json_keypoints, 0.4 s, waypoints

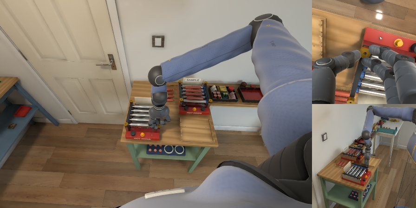R 548 -194 122, 0 -1 -100, 20 98 -1, 8, tips 0 -18 175, 15 19 178, -15 5 176. Base. Head -19 51. Camera 130 -32 875, 59 -20 -78, -33 -94 0
{"arm": {"points": [547.8, -193.3, 242.0, 545.6, -207.7, 122.1, 551.2, -180.8, 121.9], "thumb": [0.0, -17.9, 175.2], "index": [15.2, 19.1, 177.6], "middle": [-15.2, 5.0, 176.3]}, "base": [0.0, 0.0, 0.000], "head": [-0.333, 0.887]}

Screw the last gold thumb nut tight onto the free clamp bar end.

{"arm": {"points": [545.4, -193.1, 241.8, 541.8, -203.3, 121.8, 549.5, -184.9, 121.7], "thumb": [0.0, 4.3, 165.0], "index": [15.2, -4.7, 166.8], "middle": [-15.2, -4.9, 172.3]}, "base": [0.0, 0.1, 0.000]}
